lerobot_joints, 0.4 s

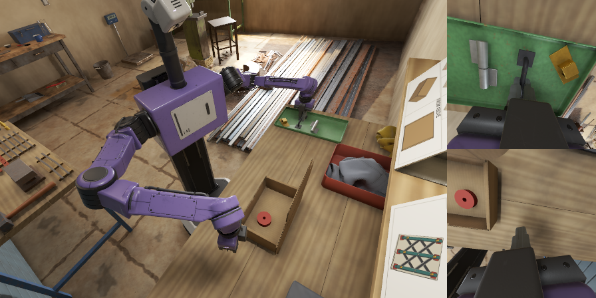R joints 105 39 69 86 -49 -95 36, 565 -199 137, 0 0 -100, 60 -80 0, 0. L joints 133 132 52 112 -76 -121 -45, 273 576 33, 0 0 -100, -96 -29 0, 9. Torso joints 710. Base. Camera 791 -317 815, -60 38 -71, 63 76 -13
{"right_j1.pos": 105.3, "right_j2.pos": 39.1, "right_j3.pos": 68.8, "right_j4.pos": 86.3, "right_j5.pos": -48.5, "right_j6.pos": -95.4, "right_j7.pos": 35.6, "right_grip.pos": 0, "left_j1.pos": 133.5, "left_j2.pos": 132.2, "left_j3.pos": 52.2, "left_j4.pos": 111.8, "left_j5.pos": -75.5, "left_j6.pos": -120.7, "left_j7.pos": -44.8, "left_grip.pos": 10, "t1.pos": 709.8, "forward.pos": 0.0, "left.pos": 0.0, "turn_left.pos": 0.0}

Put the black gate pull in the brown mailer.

{"right_j1.pos": 105.3, "right_j2.pos": 39.2, "right_j3.pos": 68.9, "right_j4.pos": 86.4, "right_j5.pos": -48.5, "right_j6.pos": -95.4, "right_j7.pos": 35.6, "right_grip.pos": 0, "left_j1.pos": 129.9, "left_j2.pos": 129.9, "left_j3.pos": 58.0, "left_j4.pos": 113.8, "left_j5.pos": -68.8, "left_j6.pos": -124.6, "left_j7.pos": -40.8, "left_grip.pos": 0, "t1.pos": 709.8, "forward.pos": 0.0, "left.pos": 0.0, "turn_left.pos": 0.0}
